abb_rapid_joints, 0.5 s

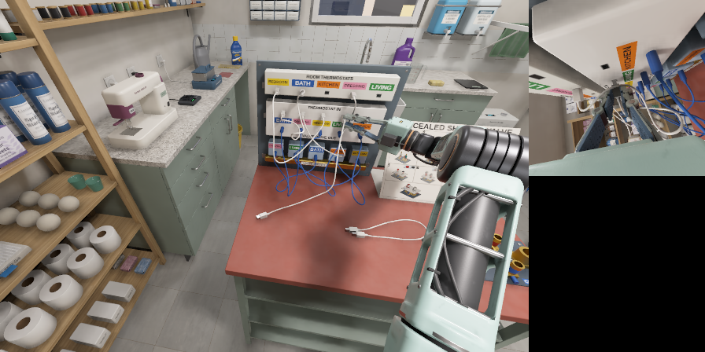R joints 23 55 -2 66 96 84 -31, 756 -22 287, 54 84 0, -1 0 -100, 16. Torso joints 371. Base. Camera 3 149 637, 76 13 -64, 17 -99 0
MoveAbsJ [23.2,55.4,-1.8,66.3,95.5,83.6,-31.2], vmax, fine, tool0;
g_MoveTo 15.9;
Set_torso [370.5];
Set_base [0.0,0.0,0.0];

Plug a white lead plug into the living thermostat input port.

MoveAbsJ [22.5,58.5,-1.6,60.3,95.5,82.3,-28.2], vmax, fine, tool0;
g_MoveTo 8.8;
Set_base [-0.1,0.0,0.0];
